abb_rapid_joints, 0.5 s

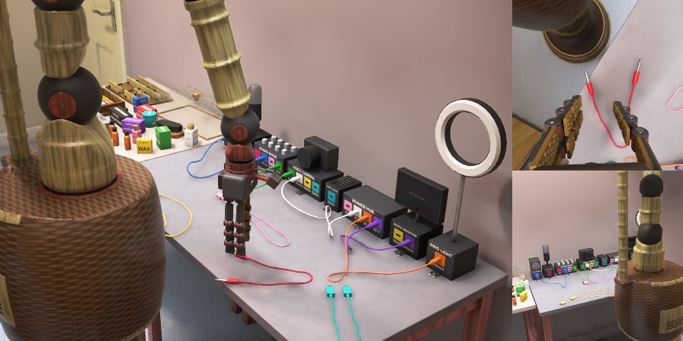R joints 38 0 53 112 2 15 -162, 305 -212 914, 0 1 -100, 85 53 1, 50. Torso joints 328. Base. Camera -467 -1245 1697, 56 71 -43, 78 -62 0
MoveAbsJ [38.1,0.2,53.1,112.3,2.1,14.7,-162.1], vmax, fine, tool0;
g_MoveTo 49.9;
Set_torso [327.7];
Set_base [0.0,0.0,0.0];

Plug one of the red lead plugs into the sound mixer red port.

MoveAbsJ [40.3,3.6,55.5,110.3,-0.5,11.2,-166.0], vmax, fine, tool0;
